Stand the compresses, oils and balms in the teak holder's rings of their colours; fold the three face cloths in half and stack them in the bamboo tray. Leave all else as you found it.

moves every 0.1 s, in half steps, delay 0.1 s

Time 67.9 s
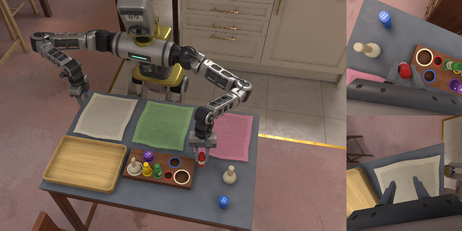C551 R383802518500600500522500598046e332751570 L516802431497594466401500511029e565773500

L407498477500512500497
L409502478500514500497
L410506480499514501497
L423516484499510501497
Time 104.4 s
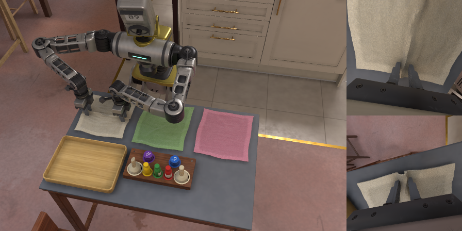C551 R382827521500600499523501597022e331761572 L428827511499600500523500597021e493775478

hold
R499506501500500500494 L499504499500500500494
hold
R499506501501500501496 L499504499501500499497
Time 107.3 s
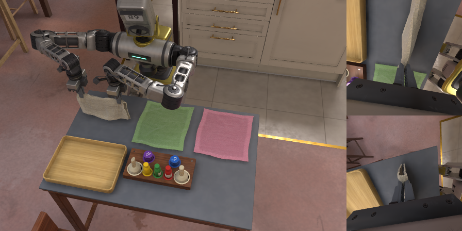C551 R381792522500600500523500597005e332749573 L428792511501600500523500597004e491749478

R500476500 L499476499
R500484500 L500484500
L500492500
hold
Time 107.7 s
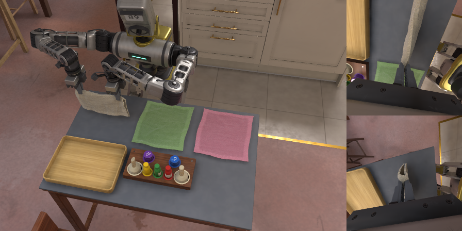C551 R381788521500600500523500597005e333748572 L428788510501600500523500597004e491746479

R500500500
hold
hold
hold
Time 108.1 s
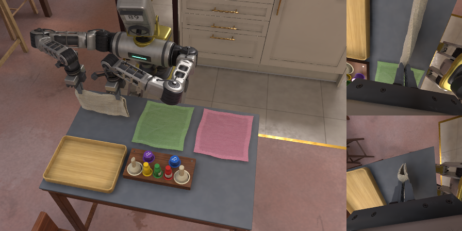C551 R381788521500600500523500597005e333748572 L428788510501600500523500597004e491746479

hold
hold
hold
hold
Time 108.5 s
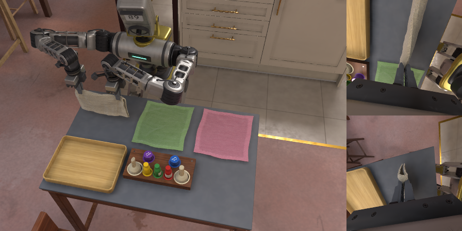C551 R381788521500600500523500597005e333748572 L428788510501600500523500597004e491746479

hold
hold
hold
hold
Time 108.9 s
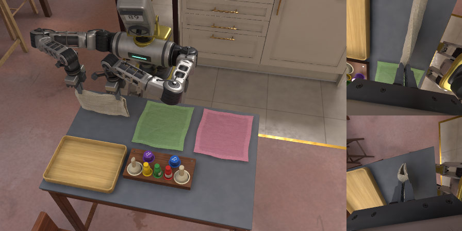C551 R381788521500600500523500597005e333748572 L428788510501600500523500597004e491746479

hold
R499498496 L499500496499498501500
R498498489497500500500 L498498489496498501500
R497498479496500501500 L498496480493500501500
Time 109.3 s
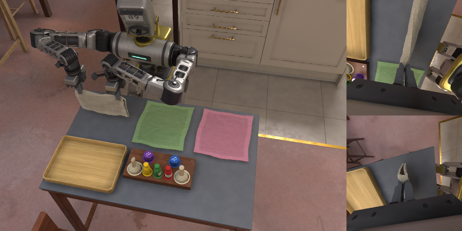C551 R381788521500600500523500597005e333748572 L428788510500600499522501597004e491746479

R495496472493500501500 L497494473493500501500
R496494466489500502500 L497494465491500502500
R495492459487498504500 L496492457487500504500
R493490449487498504500 L493490452484498504500
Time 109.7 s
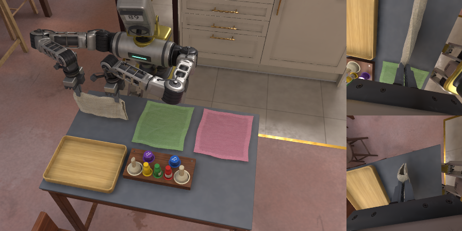C551 R380787514499600493523507597005e333747569 L427787503499600493522507597004e493745479

R491490440484500504500 L491490443483498505500
R491488437481500504500 L491490437481500504500
R491488437480500505500e506492483 L491488437481500504500
R490488436480498505500e508490482 L492486439480498505500
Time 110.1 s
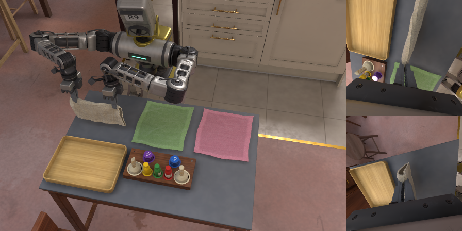C551 R379785502496598482522518596005e335746564 L425785491496598481522520596004e495743479

R490488436481498504500e506494483 L492488439481498506500
R490490436481500504500 L491490437483500505500
R490492436481500504500 L490492436481500504500
R490494436481500504500 L490494436481500504500
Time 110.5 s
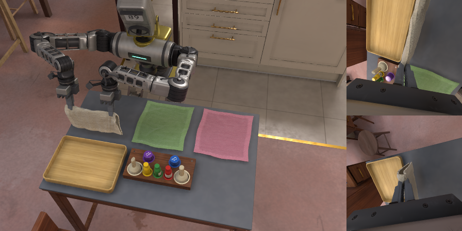C551 R377783488493595469520532593005e337745560 L424782477493595468520532592004e497742479

R488496437481500504500 L490496439481500504500
R488500437483500505500 L490500439483498505500e503496500
R487502439483500505500 L488502437483500505500
R487504439483500505500 L488502437484500504500
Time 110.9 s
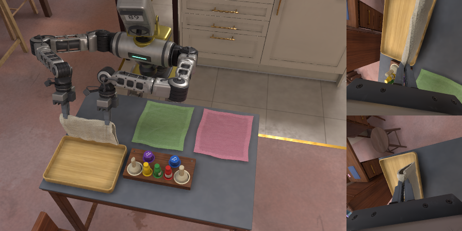C551 R374782474491590457519544588005e338746555 L421782464491589456518545588004e498742479

R485506437484500504500 L487504439484500504500
R485504437484500504500 L485504437483500502500
R487504439483500502500 L485506437481500504500
R487506439481500504500 L487506439483500505500
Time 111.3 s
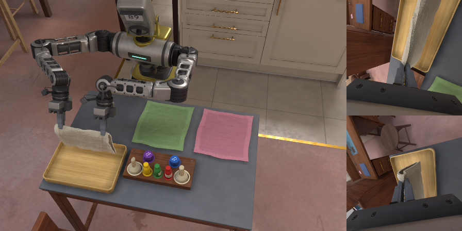C551 R371783460489584447518554582005e340748550 L418783450489583446517555582004e496744478

R485508440483500505500 L488506440484500504500
R487508441484500504500e512506478 L488508440484500504500
R488510443484500504500e511506482 L488510443484500504500
R489514450487500504500 L489514450487500504500
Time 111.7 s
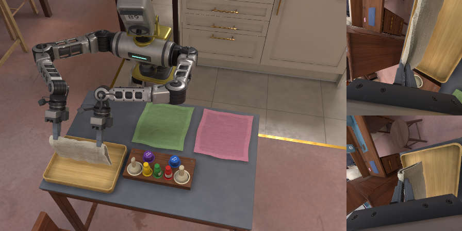C551 R368785447487577438516564575005e343750545 L416784437486576437516565575004e495747478

R490516457490500501500 L490516457491500502500
R490514463493500501500 L493514463493500501500e490506501
R493514469496500501500 L493514469494500500500
R494512476496500501500 L494512476496500501500
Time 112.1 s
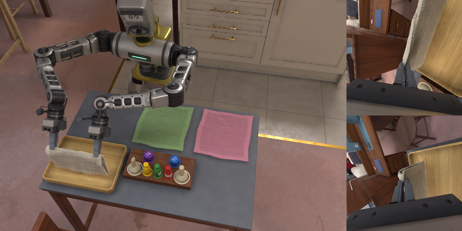C551 R366789437486573433515569571005e346753540 L413788427486572432515570570004e492749478

R495510480 L496512481496500501500
R496508487497500500500 L498506486
R498504491 L499504490
R499502496 L500502494
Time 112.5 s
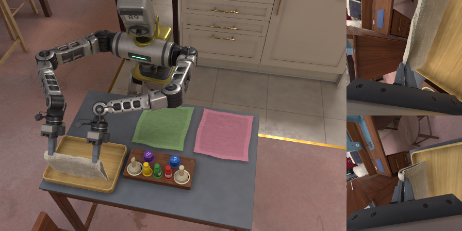C551 R366790434486571432515570570005e347754539 L413790424485571431515571569004e491750478

R500500497499500501500
R500500500
hold
hold
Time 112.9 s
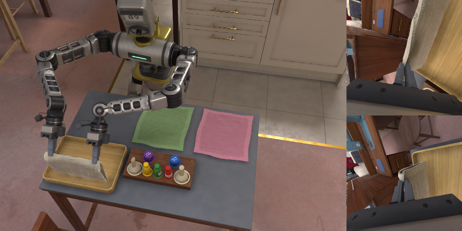C551 R366791434485571431515570569005e347754539 L413790424485571431515571569004e491751478

hold
hold
hold
hold
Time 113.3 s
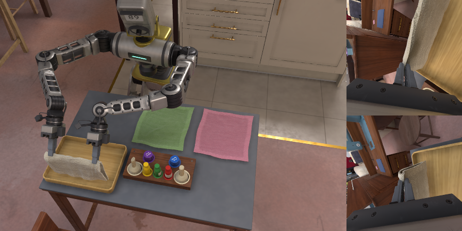C551 R366791434485571431515570569005e347754539 L413790424485571431515571569004e491751478

hold
hold
hold
hold
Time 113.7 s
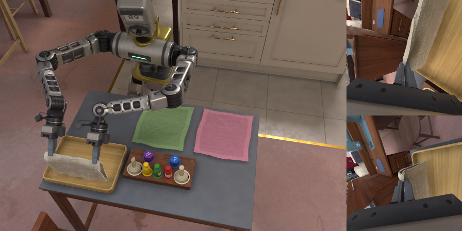C551 R366791434485571431515570569005e347754539 L413790424485571431515571569004e491751478

hold
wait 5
R499506501 L499506501
R501512504 L498514504
R501520510 L500522508
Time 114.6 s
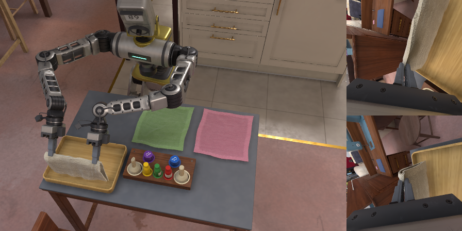C551 R366792434485571431515571569005e346755539 L413791424485571431514571569004e491751478

R502526514500502500500 L501528513
R504530519 L504530519
R506528521 L505530523
R506526524 L506528524
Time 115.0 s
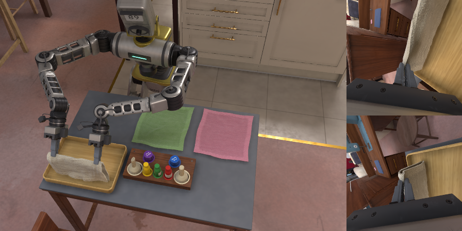C551 R366798438485571431516571569005e344757541 L413797428485570431514571569004e492754477

R506526527 L506528527
R505526528 L506526527
R505526528 L506524527
R507526529 L507524529e504500499
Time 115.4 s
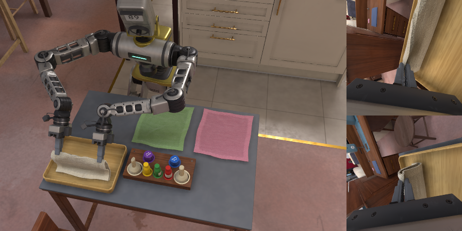C551 R368804445485571431516571569005e342760545 L415804434485570431514571569004e494756477

R507526529 L507526529e504502499
R506526527 L505526528
R506526527 L505528528
R506526527 L506526527
